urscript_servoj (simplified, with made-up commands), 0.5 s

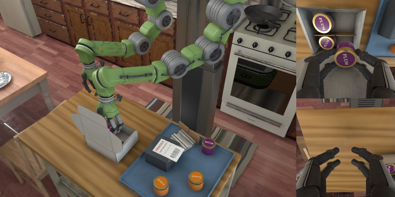R joints 16 -28 72 70 119 150 12, 426 -299 123, 0 0 -100, 0 100 0, 30, tips 18 -23 146, 18 23 146, -18 23 147, -18 -23 147. L joints -27 20 52 33 131 120 77, 600 -31 147, 17 6 -98, -4 100 6, 45, tips 19 30 146, 18 -30 146, -18 -27 146, -18 28 146. Torso joints 826. Base. Camera 1086 593 1004, -58 -47 -67, -60 80 -4
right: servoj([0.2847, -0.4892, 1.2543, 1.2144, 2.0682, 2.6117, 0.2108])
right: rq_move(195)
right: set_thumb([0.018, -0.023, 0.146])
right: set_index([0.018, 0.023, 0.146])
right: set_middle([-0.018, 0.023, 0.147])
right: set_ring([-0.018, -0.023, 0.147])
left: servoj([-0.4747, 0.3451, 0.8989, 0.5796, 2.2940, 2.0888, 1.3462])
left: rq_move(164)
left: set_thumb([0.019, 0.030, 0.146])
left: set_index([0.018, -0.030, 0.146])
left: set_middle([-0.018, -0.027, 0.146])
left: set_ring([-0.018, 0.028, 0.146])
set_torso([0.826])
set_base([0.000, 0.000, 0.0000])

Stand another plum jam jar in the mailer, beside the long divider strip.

right: servoj([0.2846, -0.4916, 1.2552, 1.2165, 2.0680, 2.6119, 0.2107])
right: rq_move(194)
right: set_middle([-0.018, 0.023, 0.146])
right: set_ring([-0.018, -0.023, 0.146])
left: servoj([-0.5085, 0.4387, 0.6599, 0.5392, 2.3124, 1.8969, 1.4946])
left: rq_move(194)
left: set_thumb([0.018, 0.014, 0.141])
left: set_index([0.018, -0.007, 0.139])
left: set_middle([-0.018, -0.007, 0.140])
left: set_ring([-0.018, 0.007, 0.139])
